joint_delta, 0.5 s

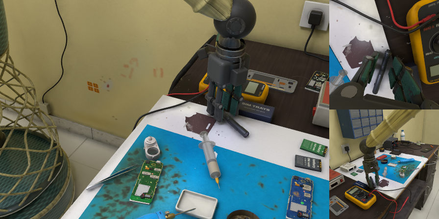R joints 121 -14 11 68 -4 -52 55, 899 40 35, 0 -1 -100, 57 82 -1, 36. Torso joints 511. Camera 1072 -665 570, -34 72 -60, 91 42 0

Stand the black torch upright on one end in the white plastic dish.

R496506508504486511508464
